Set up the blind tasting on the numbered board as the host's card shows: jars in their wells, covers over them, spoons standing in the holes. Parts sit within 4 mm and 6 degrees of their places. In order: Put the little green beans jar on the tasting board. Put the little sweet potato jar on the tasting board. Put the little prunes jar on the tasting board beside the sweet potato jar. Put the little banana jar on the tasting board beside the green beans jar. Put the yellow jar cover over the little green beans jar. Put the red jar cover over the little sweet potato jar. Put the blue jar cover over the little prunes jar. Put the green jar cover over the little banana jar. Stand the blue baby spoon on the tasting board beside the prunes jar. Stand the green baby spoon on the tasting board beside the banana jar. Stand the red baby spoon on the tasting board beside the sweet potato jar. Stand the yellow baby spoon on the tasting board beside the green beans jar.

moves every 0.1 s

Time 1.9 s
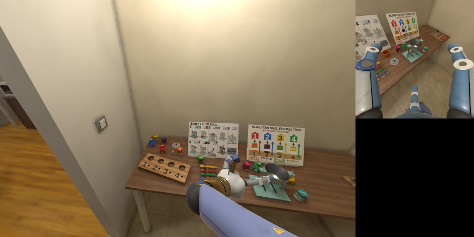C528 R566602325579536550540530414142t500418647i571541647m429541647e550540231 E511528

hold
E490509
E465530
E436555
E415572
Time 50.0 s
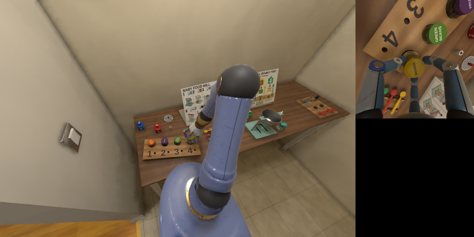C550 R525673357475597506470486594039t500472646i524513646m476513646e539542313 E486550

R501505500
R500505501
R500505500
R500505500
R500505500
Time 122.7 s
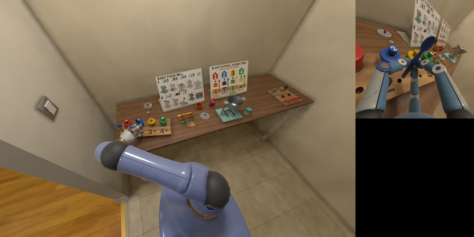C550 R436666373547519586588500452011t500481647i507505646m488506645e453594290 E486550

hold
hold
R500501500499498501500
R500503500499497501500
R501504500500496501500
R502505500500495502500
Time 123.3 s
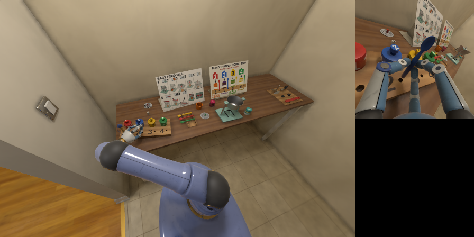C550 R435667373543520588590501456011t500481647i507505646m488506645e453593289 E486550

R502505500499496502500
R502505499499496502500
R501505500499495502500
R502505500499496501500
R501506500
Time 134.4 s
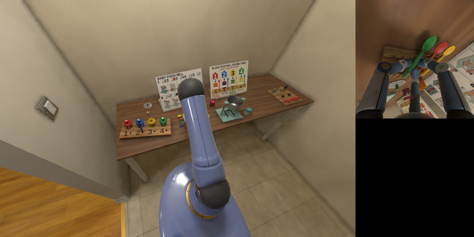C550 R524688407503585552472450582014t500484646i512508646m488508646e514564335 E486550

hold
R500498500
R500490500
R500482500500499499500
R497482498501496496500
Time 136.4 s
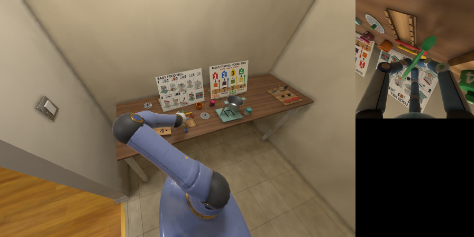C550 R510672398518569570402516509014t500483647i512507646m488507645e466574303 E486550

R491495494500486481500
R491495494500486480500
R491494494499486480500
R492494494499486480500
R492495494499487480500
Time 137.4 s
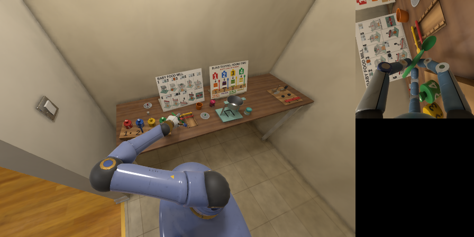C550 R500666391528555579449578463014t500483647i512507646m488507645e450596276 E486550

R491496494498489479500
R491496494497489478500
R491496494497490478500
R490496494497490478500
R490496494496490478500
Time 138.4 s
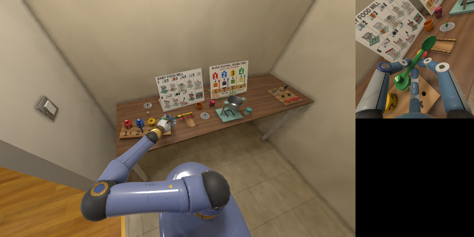C550 R489661384537538585539577449014t500483647i512507646m488507645e449601260 E486550

R490497493495493478500
R490497493495493477500
R491498494495494477500
R490499494495495478500
R491500494494495478500
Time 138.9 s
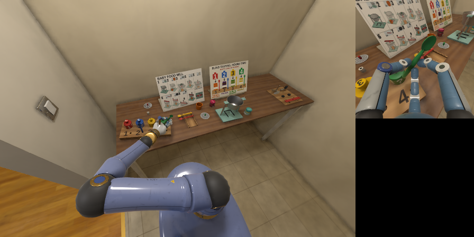C550 R484660380541529586573547450014t500483647i512507646m488507645e451592262 E486550

R491501494494495478500
R492501495495496482500
R494502496496497485500
R496503496497498488500
R497504497497498489500
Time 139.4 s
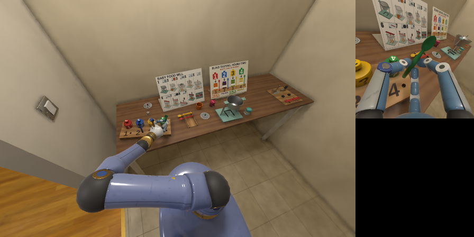C550 R480661378543523587586518452014t500483647i512507646m488507645e451589265 E486550

R498507499497498489500
R499509500497498489500
R499511500497498490500
R500512500498499493500
R500508500
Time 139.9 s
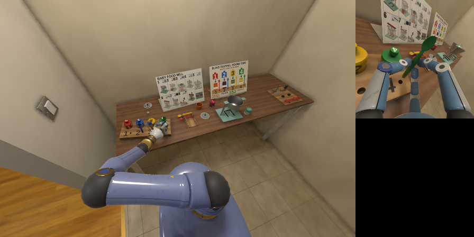C550 R480666378545519587589500455014t500483647i512507646m488507645e450594267 E486550

R500502500500500499500
hold
hold
R501502500500496501500
R502503499500492502500
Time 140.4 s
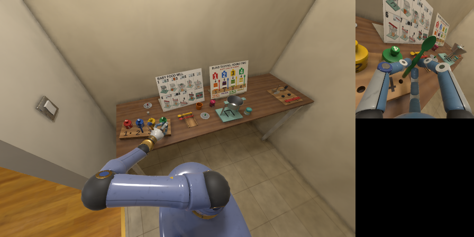C550 R480667378541519589591501458014t500483647i512507646m488507645e449596266 E486550

R502504498500489502500e498525471
R502505498500488502500e499535466
R501504498500490501500e501534472
R501503499500494501500e502526482
R501502500500497501500
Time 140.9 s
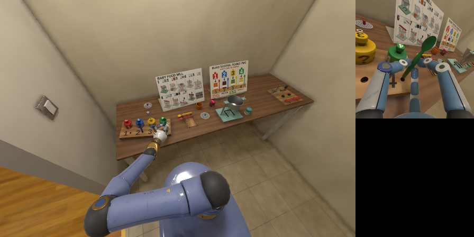C550 R480669377525520595596503473014t500483647i512507646m488507645e449611252 E486550

hold
hold
hold
R500501500
R501503499499501500500
R501505499
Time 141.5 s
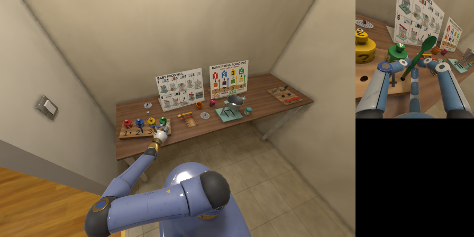C550 R480670377526521594596503473014t500483647i512507646m488507645e449612251 E486550

R500505499500501499500
R500505499
R500506500
R500505501
R500505500
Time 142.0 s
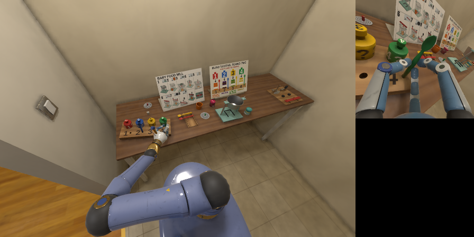C550 R480673376527521594596502472014t500483647i512507646m488507645e449613253 E486550

R501506500
R501506500
R500505500
R500505500
R500505500
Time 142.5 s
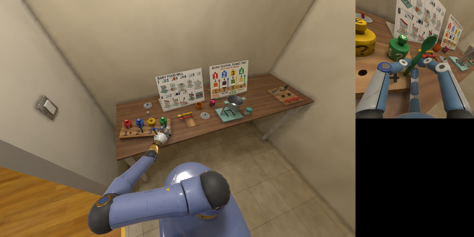C550 R480676376527521594596502472014t500483647i512507646m488507645e449615253 E486550

R500505500
R500504500
hold
hold
Ri500498500m501498500
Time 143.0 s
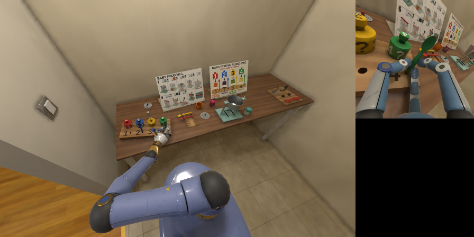C550 R480678376526521594596502472014t500483647i512507646m488507645e449616254 E486550

Rt500502499i500499500m500499500
Rt500499500i501500500m500500499
Ri501500500m499500500
Rt500498500i502501500m498501500
Rt500498500i503501500m497501500
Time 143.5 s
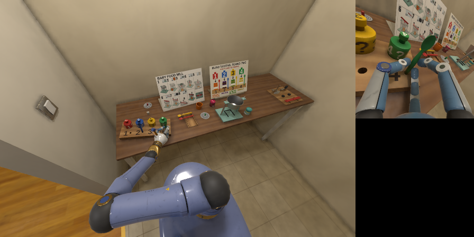C550 R480678376526521594596502472017t500482647i513508646m487508645e449616254 E486550

Ri502501500
Ri502501500m498501500
Rm498501501
Ri502501501m498501501
Rm498501501
R500499499
hold
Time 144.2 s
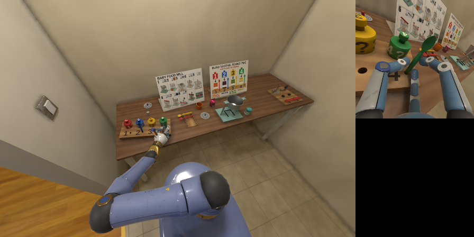C550 R480678376526521594596502472023t500480647i517510647m483509646e449616254 E486550

R499500499
hold
hold
R500499498
R498498489
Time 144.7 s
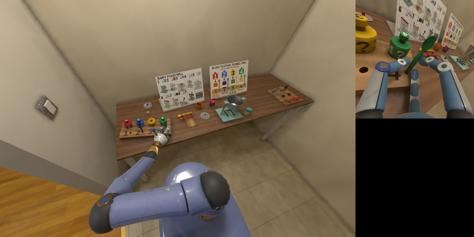C550 R480678376527521594596502472023t500480647i517510647m483510646e449615253 E486550

R495496480500501501500t500498499i502501500m498502500
R497495477500502503500i503501500m497502500
R503496478500504507500t500498500
R509497484501508514500e503485494
R514498489502512520500
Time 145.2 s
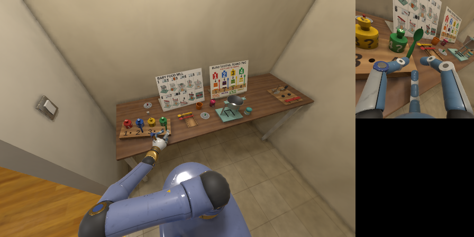C550 R481676365530524592593514466029t500478647i519511647m481511646e451606247 E486550

R515499493503514523500
R514499495504515524500
R514498497504516524500
R515498498505516524500
R515498500506516523500
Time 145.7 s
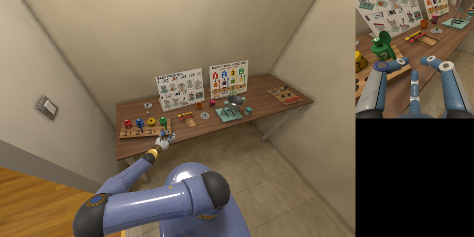C550 R489675362542534584564555446029t500478647i520511647m480512646e451597251 E486550

R514498502506516522500
R514498504506516522500
R514498505507517523500
R514498506508517523500
R514498506508516522500
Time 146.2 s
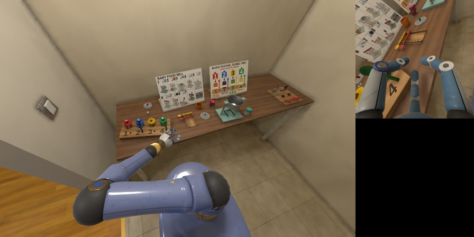C550 R497675364550544575516580442029t500478647i520511647m480512646e451591259 E486550

R513497507508516522500
R513497508509517522500
R513498509509517521500
R512498510509517521500
R512498511509517522500
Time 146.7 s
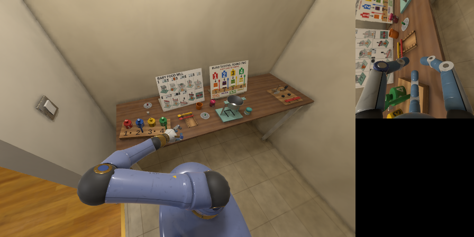C550 R504674368552554566464584460029t500478647i520511647m480512646e452586269 E486550

R511497512509517522500
R511497513509516521500
R510498514510516521500
R509498514510517522500
R508497514509517522500
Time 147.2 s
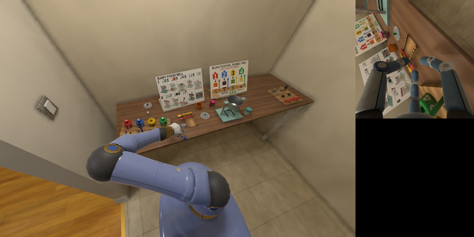C550 R509673375549562561427567489029t500478647i520511647m480512646e456579281 E486550

R509497515508516522500
R509498516508516522500
R508498516508516522500
R507497516507516522500
R508497517506517523500
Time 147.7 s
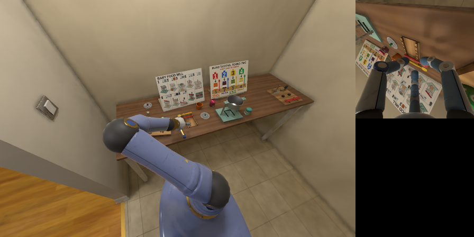C550 R514672383539572557408530525029t500478647i520511647m480512646e466568296 E486550

R508498518506516523500
R508499518505516524500
R507499518503516524500
R508498520501516524500
R508497520500516524500
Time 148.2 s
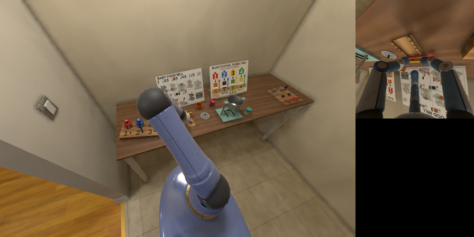C550 R518671395521582553420483557029t500478647i520511647m480512646e490556313 E486550

R507497520498517524500
R507498521496516524500
R507498522495516523500
R506499521494515521500
R504503517494512517500
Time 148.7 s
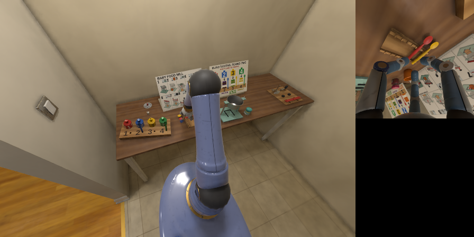C550 R522670406501590544455461580029t500478647i520511647m480512646e525552326 E486550

R502507514495510513500
R500513510496507508500
R499516507497503505500
R499510504499501503500
R500503501
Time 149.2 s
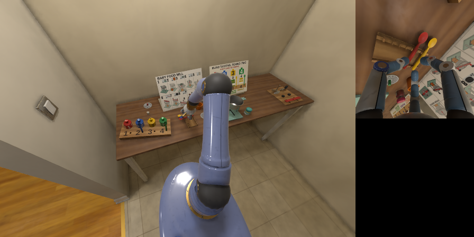C550 R522675412493592539471461587029t500478647i520511647m480512646e534558332 E486550

R499500499500500500500
hold
hold
R501508502
R501515505
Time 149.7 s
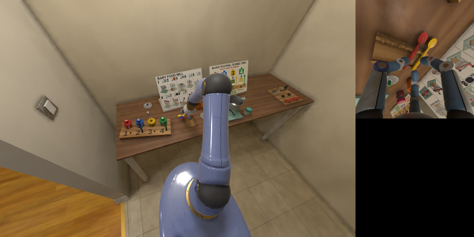C550 R522677412493592539471461587029t500478647i520511647m480512646e534559334 E486550

R501520508
R500521508
R500518508
R500512505
R500505502
